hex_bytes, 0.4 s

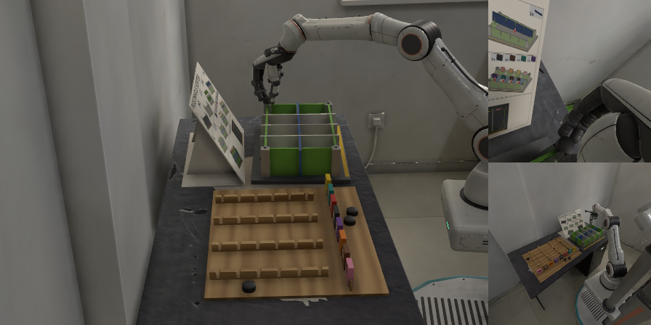R 55 806 2199, -1 100 0, -60 -1 80, 23, tips 21 44 176, 33 87 178, 8 89 178, -15 61 79, -31 60 72. Base. Camera 941, -1 43 90, 100 3 0

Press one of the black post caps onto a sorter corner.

7F97FC820800800800F06800800800800800800800800800800800800800800800800800800
